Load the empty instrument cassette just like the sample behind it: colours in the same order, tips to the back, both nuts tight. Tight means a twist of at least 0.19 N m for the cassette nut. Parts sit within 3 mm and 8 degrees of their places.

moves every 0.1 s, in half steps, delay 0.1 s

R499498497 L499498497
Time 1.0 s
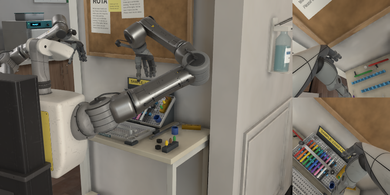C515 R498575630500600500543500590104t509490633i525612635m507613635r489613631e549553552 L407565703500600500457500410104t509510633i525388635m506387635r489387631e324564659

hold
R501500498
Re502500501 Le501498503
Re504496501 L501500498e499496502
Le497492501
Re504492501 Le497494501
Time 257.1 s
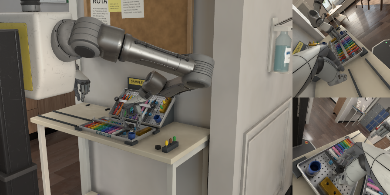C515 R485625603500600500402500521039t514523635i526578635m506579635r489544571e546551529 L417608659500600500419500558004t516465634i517439636m507451568r489453561e324518669

R498498499499388497500
R499498497499390497500
R499498497499390497500
R501498498499390497500
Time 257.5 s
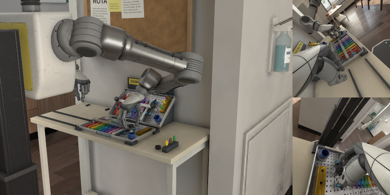C515 R484625604499600501416500445039t514523635i526578635m506579635r489544571e540551548 L417608659500600500419500558004t516465634i517439636m507451568r489453561e324518669

R501498498499390496500
R501498498499390496500
R501498496499390496500
R501498496499390496500
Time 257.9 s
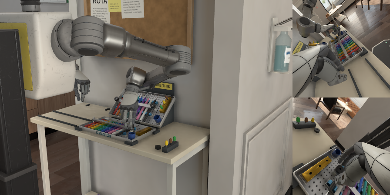C515 R484625604498600501489500401039t514523635i526578635m506579635r489544571e530544569 L417608659500600500419500558004t516465634i517439636m507451568r489453561e324518669

R501498496499390496500
R503498499499390496500
R503500499501390498500
R501498498501390498500
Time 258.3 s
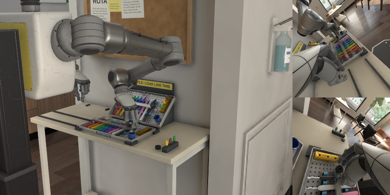C515 R484625604499600500562500422039t514523635i526578635m506579635r489544571e524536578 L417608659500600500419500558004t516465634i517439636m507451568r489453561e324518669

R501498498501390498500
R501498498503390499500
R501498498503390499500
R501496496501390498500
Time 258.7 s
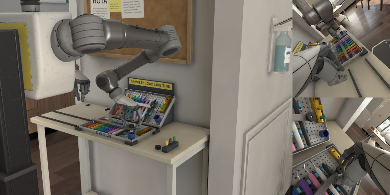C515 R484625604499600499598500480039t514523635i526578635m506579635r489544571e522528581 L417608659500600500419500558004t516465634i517439636m507451568r489453561e324518669

R501496496501390498500
R499498497502392501500
R499498497501392503500e514432484
R501496496500404500500
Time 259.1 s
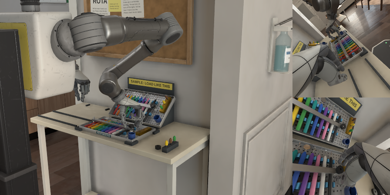C515 R484625604501600500583500555039t514523635i526578635m506579635r489544571e524516581 L417608659500600500419500558004t516465634i517439636m507451568r489453561e324518669

R501496496500420500500
R499498496502448501500
R501498498501476503500
R501498498
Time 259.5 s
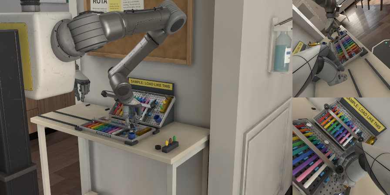C515 R484625604501600500540500592039t514523635i526578635m506579635r489544571e526506578 L417608659500600500419500558004t516465634i517439636m507451568r489453561e324518669

hold
hold
Rt501505499i500497500m500498500
Rt501507499i500495500m500496500
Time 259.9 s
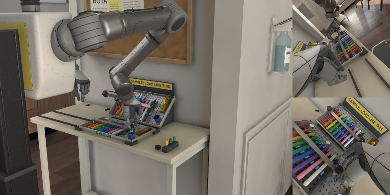C515 R484625604500600500537500593039t514523635i526578635m506578635r489544571e526505577 L417608659500600500419500558004t516465634i517439636m507451568r489453561e324518669

Rt501506500
Ri500495500m500496500
Rt500503500i500495500m500496500
Rt501504500i500495500m500496501
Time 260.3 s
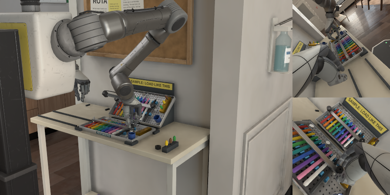C515 R484625604500600500537500593027t515529634i526571635m506574635r489544571e526505577 L417608659500600500419500558004t516465634i517439636m507451568r489453561e324518669

Rt501504500i500495500m500496501
Rt500499500i500495500m500496500
Ri500495500m500494500
Ri499500500m500494500
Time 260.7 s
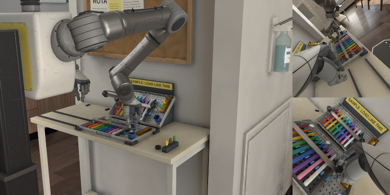C515 R484625604500600500537500593021t515530635i526566636m506568635r489544571e526505577 L417608659500600500419500558004t516465634i517439636m507451568r489453561e324518669

Ri500501500m500495500
R499500496t500503499i500498499m500499499
Rt502516496i499490497m500493496r500500498
Rt503528491i497484495m500487494r500500497
